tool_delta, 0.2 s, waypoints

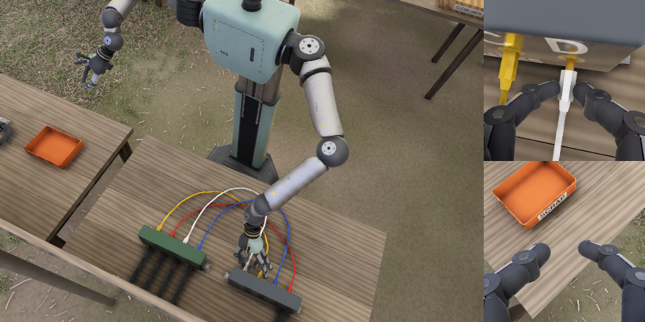R -604 1040 974, -64 71 -30, -44 -1 90, 25, tips 0 -22 145, 23 102 129, 0 21 147, -23 101 131. L 97 1250 269, -5 82 -57, -94 15 31, 10, tips 0 17 144, 23 -78 145, 0 -11 146, -23 -87 141. Base. Camera 2148, 5 86 50, 100 -6 0

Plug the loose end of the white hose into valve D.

R500500500500500500499t500500500i500500500m500500500r500503497 L503500501500500500491t500490496i500500500m500516493r500499499 B500500500
